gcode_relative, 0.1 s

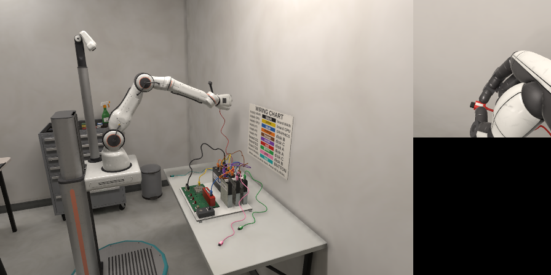R 813 234 533, 13 97 -22, 99 -14 -4, 1, tips 24 50 154, 26 80 157, 9 64 89, -14 60 80, -31 59 73. Base. Camera 69 -1474 814, 34 90 -29, 94 -35 -1

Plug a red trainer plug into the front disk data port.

G91 G1 X-1.4 Y-2.1 Z8.5 A0.6 B-0.1 C0.0 S0.0
